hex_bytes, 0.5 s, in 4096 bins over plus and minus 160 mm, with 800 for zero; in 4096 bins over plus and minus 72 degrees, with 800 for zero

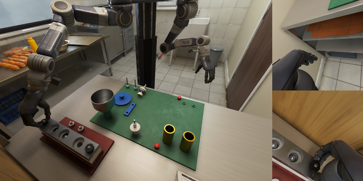R -415 402 327, 0 100 0, -45 0 -89, 20, tips 16 32 123, 24 68 125, 5 65 124, -10 42 56, -22 41 51. L 434 489 734, -2 100 9, -26 -9 96, 96, tips 15 12 123, 21 -106 124, 4 -106 125, -13 -107 122, -28 -104 102. Base. Camera 1321, -3 63 78, 100 6 0

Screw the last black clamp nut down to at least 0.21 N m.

800800800800800800C2F7DD6DD86381E8C08337FE8878308008127FB800800800800800800800800800000800800800800800800800800800800800800800800800800800800
